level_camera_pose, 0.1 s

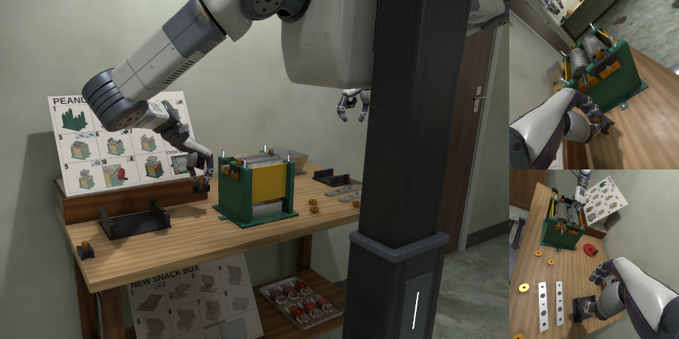R 335 213 1392, 0 100 0, -100 -1 5, 39, tips 15 20 124, 23 73 125, 6 73 125, -10 41 66, -22 39 59. L -155 371 1160, 0 100 0, -83 0 -56, 5, tips 15 -37 123, 24 -60 125, 6 -54 124, -10 -43 56, -22 -42 51. Base. Camera 1261, 0 28 96, 100 -1 0
R584553598500600500400499505039t500500500i500500500m500500500r500500500l500500500 L461593540500600500417500444005t500500500i500500500m500500500r500500500l500500500 B500500500

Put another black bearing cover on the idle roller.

L462586540500600498404499472000t501489497i498508498m500502499l501501500
